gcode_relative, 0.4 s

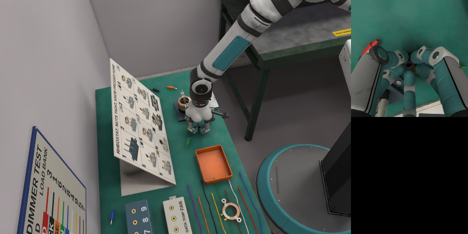R 630 95 24, 3 0 -100, 93 36 2, 18, tips 0 -16 146, 15 -5 146, 11 14 146, -10 14 146, -16 -5 146. Camera 555 717 884, 16 -60 -78, -98 -17 -7

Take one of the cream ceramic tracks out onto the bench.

G91 G1 X0.3 Y-0.3 Z29.5 A0.0 B0.0 C0.0 S47.8
M100 (thumb) 0.0 -15.2 0.5
M100 (index) 14.6 -5.0 0.4
M100 (middle) 8.1 11.9 0.1
M100 (ring) -8.4 11.9 0.1
M100 (little) -14.1 -4.7 0.4
